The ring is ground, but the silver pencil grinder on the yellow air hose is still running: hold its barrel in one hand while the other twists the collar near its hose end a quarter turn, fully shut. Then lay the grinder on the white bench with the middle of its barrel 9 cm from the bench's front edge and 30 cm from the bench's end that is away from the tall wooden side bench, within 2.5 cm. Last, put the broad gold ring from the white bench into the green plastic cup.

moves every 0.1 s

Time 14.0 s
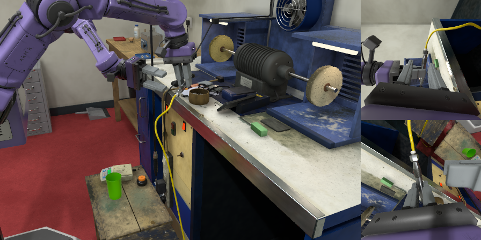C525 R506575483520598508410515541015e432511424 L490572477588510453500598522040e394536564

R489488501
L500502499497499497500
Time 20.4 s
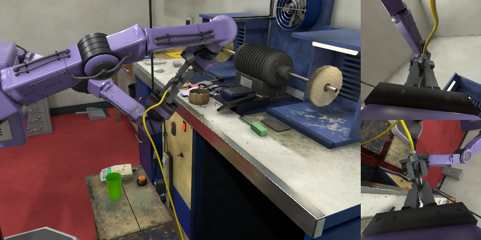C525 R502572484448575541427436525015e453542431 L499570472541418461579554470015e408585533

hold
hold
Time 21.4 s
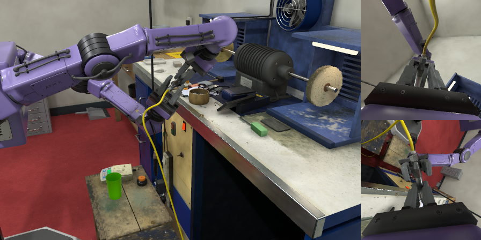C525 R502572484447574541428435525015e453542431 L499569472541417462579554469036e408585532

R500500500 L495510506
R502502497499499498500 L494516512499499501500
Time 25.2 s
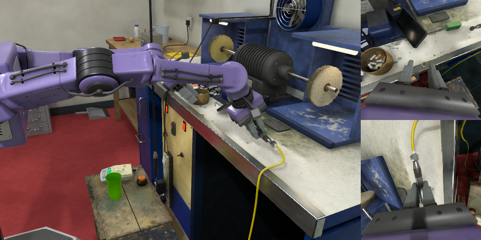C525 R561604451547586520421551467015e456547414 L516599512569573498488508401039e406573554

L484500493492499512500
L490499495495499507500
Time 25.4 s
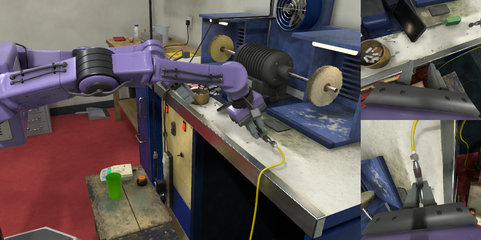C525 R561604451547586520421551467015e456547414 L513599511563578495489502401039e406571554

L495499498497500504500
hold
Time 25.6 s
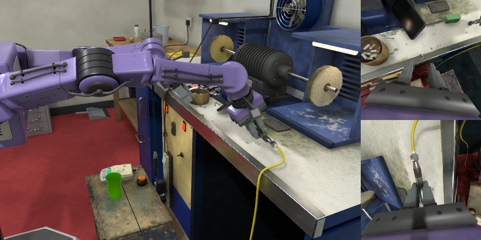C525 R561604451547586520421551467015e456547414 L512599510560579493489500401039e406571554

hold
hold
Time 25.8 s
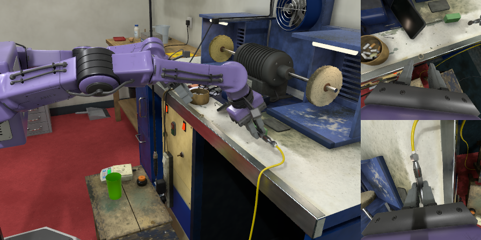C525 R561604451547586520421551467015e456547414 L512599510560580493489499401039e406571554

hold
R501503501 L503504499
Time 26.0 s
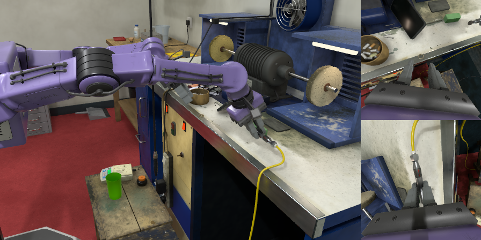C525 R561604451547586520421551467015e456547414 L512599510560580493489499401039e406571554

R503507502500499500500 L508508499
R507514503 L517516498500500499500
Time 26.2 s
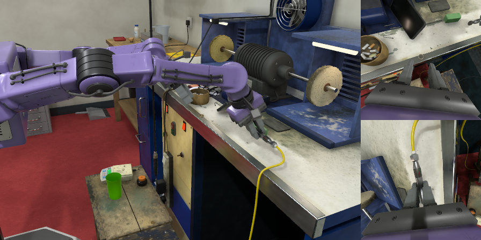C525 R562604451547586520421551467015e456547415 L512600510560580493489499401039e406571553

R509519504 L524522498501500499495
R509521504 L528525498501500498500
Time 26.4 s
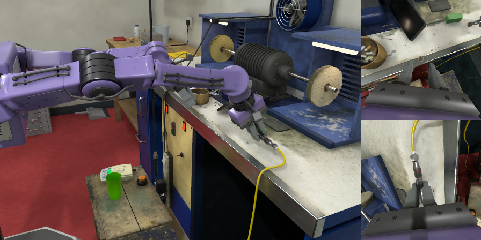C525 R563607452547586520421551466015e457551417 L516603510560580493489499401034e408572549

R508520504500500499500 L528526498
R505514503 L522524498
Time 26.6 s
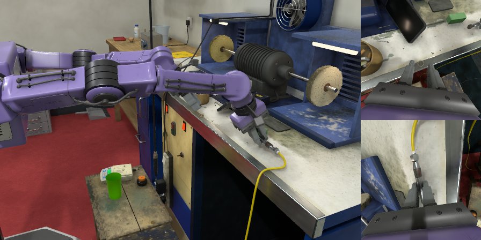C525 R564611452547586520421551467015e458555419 L520607509561579493489500401034e409573543

R502509501 L515521498
L509516499
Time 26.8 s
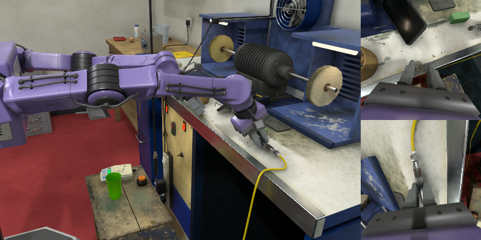C525 R565613452548586520421552467015e458557420 L523611509561579493489500401034e410573537

L505510500500500499497
L502505500500499499497
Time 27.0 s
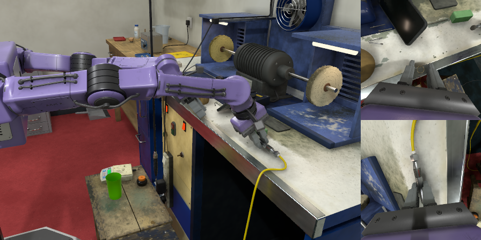C525 R565613452548585520421552467015e458557420 L524613509561579493489500401031e410573535

hold
hold
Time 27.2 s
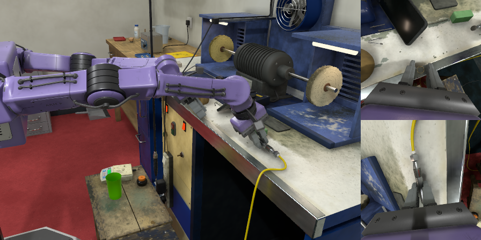C525 R565613452548586520421552467015e458557420 L524613509562579494489500401031e410573535

L501502500500500500500
hold
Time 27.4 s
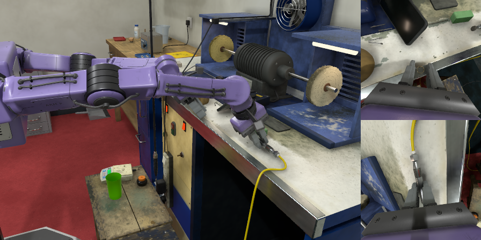C525 R565613452548586520421552467015e458557420 L524613509562579494490500401031e410573535

R501501500500499500510 L501502500500500500469
R501501500500499500508
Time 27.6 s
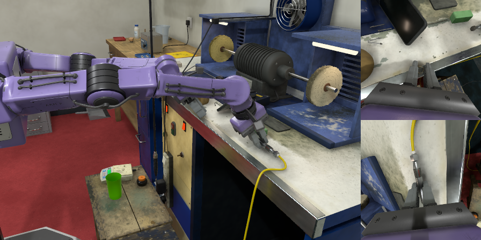C525 R565613453548585520421552467019e458557420 L525613509562578493489500401019e410573535

hold
hold
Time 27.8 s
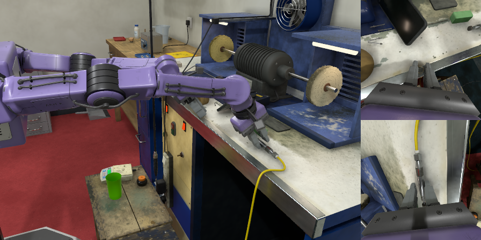C525 R565612453548585521422552466022e458557420 L525613509562578493490500401019e410573535

L500502501
R499500499 L499499501
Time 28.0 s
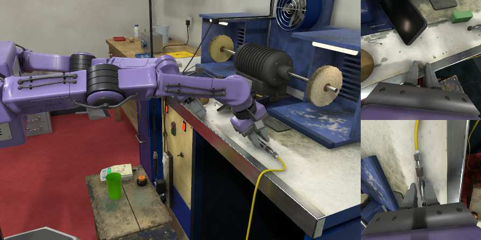C525 R565612453548585521422552466023e458557420 L525613509562578494490500401019e410573535

R497497498 L497496501
R493490497 L491491503500500502500
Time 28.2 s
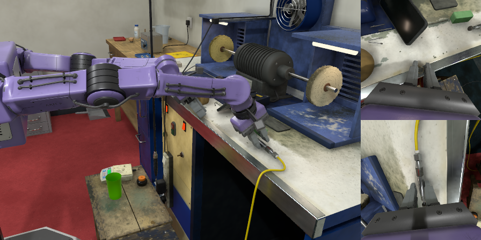C525 R565612452548585521422552466022e458556419 L524613509562579494490500401019e410574536

R488482494 L483486504500500503500
R483473490 L469486508500498507500
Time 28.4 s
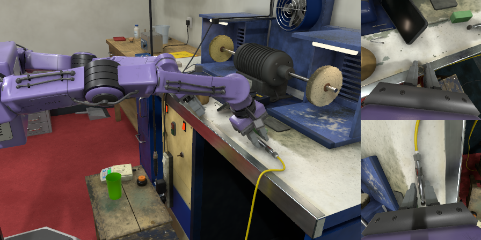C525 R564610452548586520422552466023e457552416 L523611509561579494490500401019e410573539

R477468486500500500510 L456489512500497511500
R472464479 L443495516500496516500
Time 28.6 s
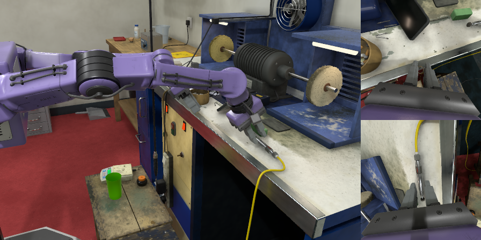C525 R560606450548585520422552466032e456546412 L517609511558582495491500400019e408573546

R467463474500500501513 L434501518500496519500e484497548
R465462471 L429507519500495520500
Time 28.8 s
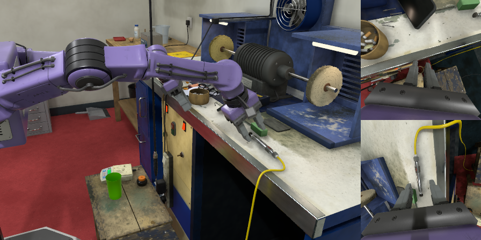C525 R556600446548585520422552466045e452539405 L508608514550586496493499400019e406572554

R465463471500500501515 L429513519500495520500
R471470476 L433524519500495518500
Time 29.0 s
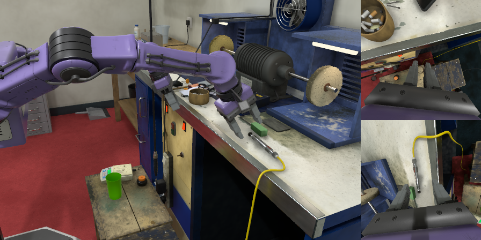C525 R550594442548585520422552466060e448533398 L497610517542591497496499400019e403572561

R478478482 L439534518500496515500
R487487490 L445545517500497513500
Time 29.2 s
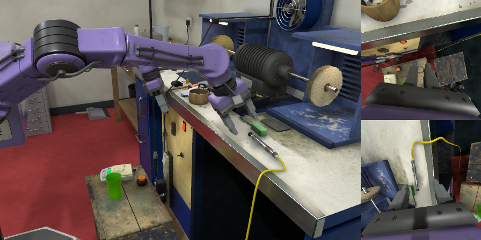C525 R546590438548585521422552466060e444529393 L487614520534594498499499400019e399574567

R494494495 L449552516500498511500
L451555516500498510500
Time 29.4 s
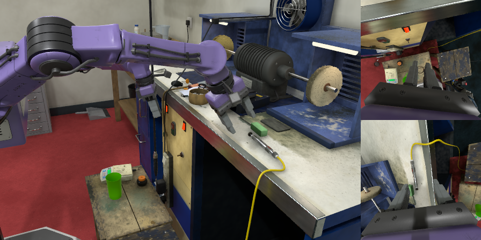C525 R544588437547586520421552466060e443528391 L479622522528596499500499400019e396577572

L451557515500498509500
L451557515500498508500e472528521
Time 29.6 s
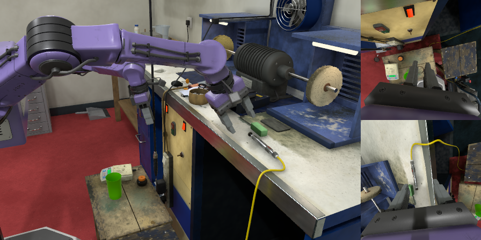C525 R544588437547586520421551466060e443528391 L471630525523597499501499400019e391581576

L452557515500498508500
L452556515500498508500
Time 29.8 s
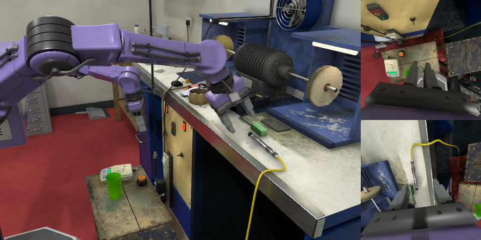C525 R544588437547586520421551466060e443528391 L464640527519598499502499400019e387585580

L452556515500498508500
L452555514500498508500
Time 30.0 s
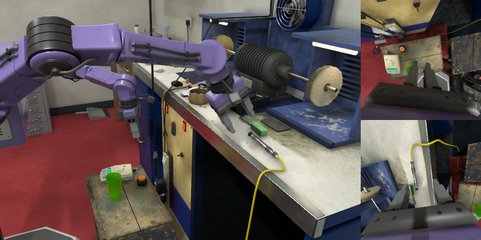C525 R544588437547586520421551466060e443528391 L456648530515599500504499400019e382589582

L452555514500498508500
L452554514500498508500
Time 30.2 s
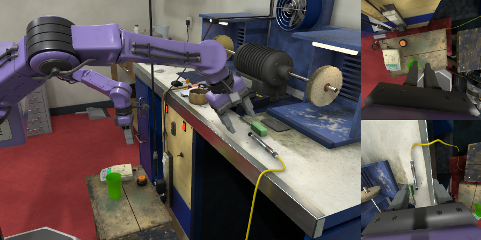C525 R544588437547586520421551466060e443528391 L449657532511599500505499400019e378592584

L453554514500498508500e471521508
L455556512500498507500
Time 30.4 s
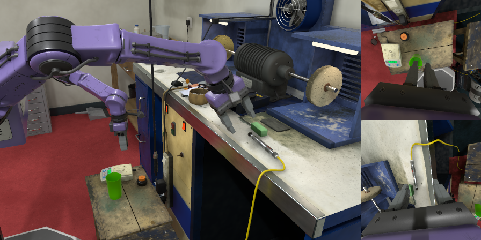C525 R544588437547586520421551466060e443528391 L441666534507600500506500400019e373595586

L458556509500498506500
L464554504500499504500
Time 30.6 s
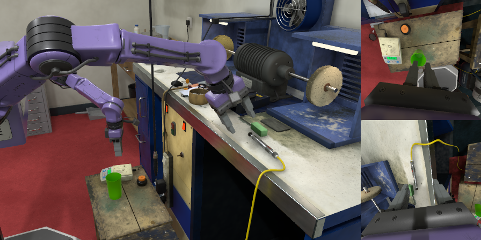C525 R544588437547586520421551466060e443528391 L435675536503600500507500400019e369598587

L470550501500499503500
L479540498
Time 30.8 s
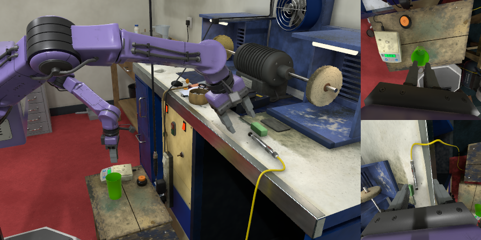C525 R544588437547586520421551466060e443528391 L429683537501600500508500400019e367601586

L486529498
L492517498
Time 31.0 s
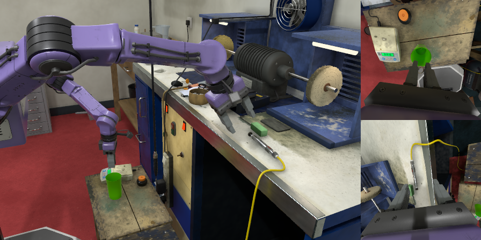C525 R544588437547586520421551466060e443528391 L427689536500600500508500400019e365603585

hold
hold
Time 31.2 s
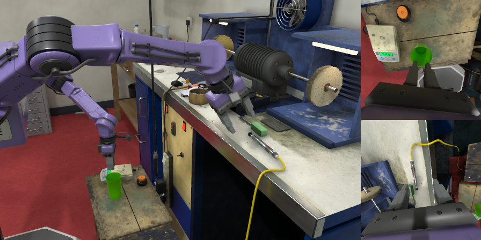C525 R544588437547586520421551466060e443528391 L426690536500600500508500400019e365604585

hold
hold
